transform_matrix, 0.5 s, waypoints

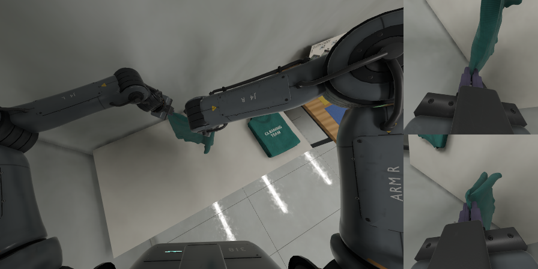R 480 -46 470, 32 -14 -94, -86 38 -35, 7. L 565 144 468, 31 -14 -94, -86 39 -35, 7. Base. Camera 216 -2 1047, 36 -1 -93, -3 -100 0
right matrix: -0.407 -0.856 0.318 0.480 -0.913 0.381 -0.143 -0.046 0.001 -0.349 -0.937 0.470; gripper: 0.007
left matrix: -0.412 -0.856 0.313 0.565 -0.911 0.386 -0.144 0.144 0.003 -0.345 -0.939 0.468; gripper: 0.007
base: 0.000 0.000 0.000

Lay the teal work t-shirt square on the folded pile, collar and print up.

right matrix: -0.002 -0.904 0.428 0.595 -1.000 0.001 -0.002 -0.105 0.002 -0.428 -0.904 0.478; gripper: 0.005
left matrix: 0.000 -0.905 0.425 0.594 -1.000 0.000 -0.001 0.104 0.001 -0.425 -0.905 0.477; gripper: 0.004
